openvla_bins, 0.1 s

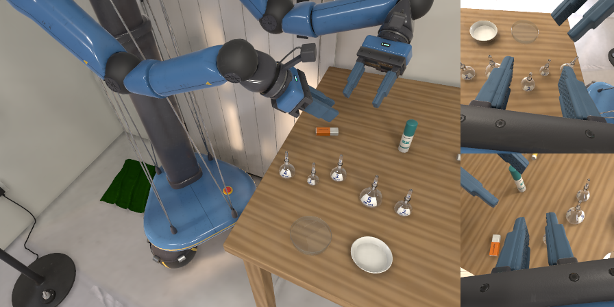R 203 -92 685, 85 34 40, 2 73 -68, 24. L 285 -125 708, -46 89 5, -74 -42 53, 56. Camera 693, -15 -67 -73

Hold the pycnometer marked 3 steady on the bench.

129 132 133 128 128 128 64 129 132 132 128 128 128 152
